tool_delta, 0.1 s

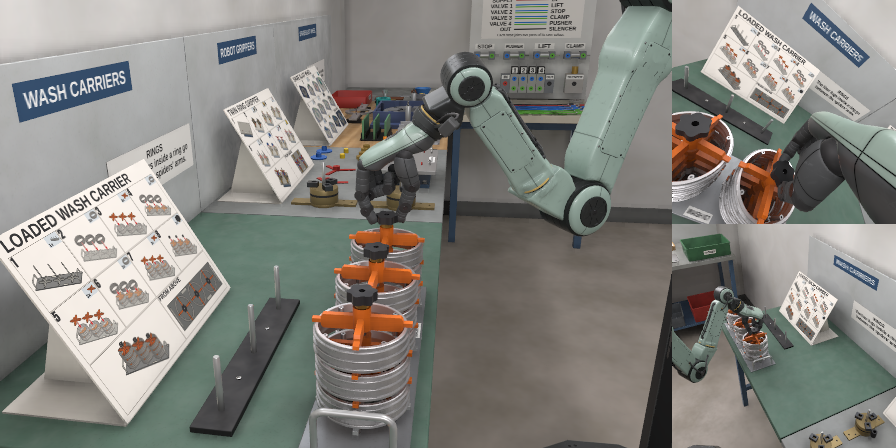R 77 353 992, 0 100 -1, -95 0 30, 13, tips 6 33 147, 21 77 149, 8 54 76, -14 51 67. Base. Camera 543, -1 35 94, 100 2 0

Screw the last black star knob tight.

R496499499500499506487t528538486i506468487m500500500r500500500 B500500500
